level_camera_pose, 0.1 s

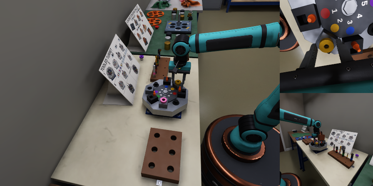R 171 640 747, 0 100 0, -98 0 22, 45. Camera 1573, -5 69 72, 100 7 0
R543660437500600500402500522045

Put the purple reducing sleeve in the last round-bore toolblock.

R543656437500600500402500522045
